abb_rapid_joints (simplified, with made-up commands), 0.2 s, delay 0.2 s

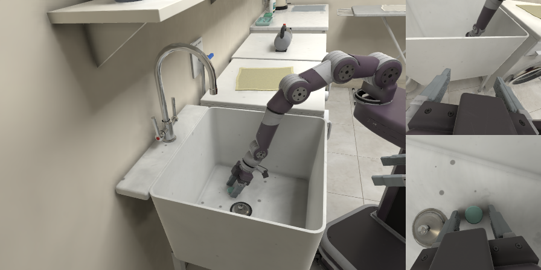R joints 17 78 21 61 0 -11 -1, 579 -348 571, 48 -15 -87, -28 -96 1, 62. L joints 16 0 58 127 -77 -61 -7, 303 60 865, 38 -78 -50, -90 -43 -2, 94. Torso joints 613. Camera 986 418 1435, -30 -78 -55, -91 41 -8
T_ROB_R: MoveAbsJ [17.1,78.2,21.0,61.2,0.1,-10.7,-0.8], v10, fine, tool0;
T_ROB_R: g_MoveTo 61.7;
T_ROB_L: MoveAbsJ [16.1,0.2,57.9,127.2,-77.1,-61.2,-7.0], v10, fine, tool0;
T_ROB_L: g_MoveTo 94.0;
Set_torso [612.9];

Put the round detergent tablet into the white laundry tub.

T_ROB_R: MoveAbsJ [16.9,63.7,24.2,72.7,0.6,-10.8,-1.1], v300, fine, tool0;
T_ROB_L: MoveAbsJ [16.1,0.2,57.9,127.2,-77.1,-61.2,-7.1], v10, fine, tool0;
